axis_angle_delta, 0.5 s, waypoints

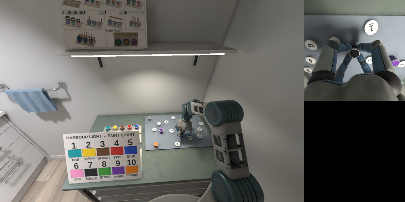R 564 -85 853, 1 0 -100, 67 74 0, 28, tips 0 -24 157, 23 0 157, 0 23 157, -23 0 157. Base. Camera 28 161 1566, 81 -1 -59, -2 -100 0

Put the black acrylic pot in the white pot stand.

position: 0.1 9.0 3.0; rotation: 0.32 -0.94 0.07 0.7; gripper: 1.3; thumb: 0.0 0.6 -0.3; index: -1.1 0.0 -0.5; middle: 0.0 -1.1 -0.4; ring: 1.2 0.0 -0.5
base: 0.0 0.0 0.0
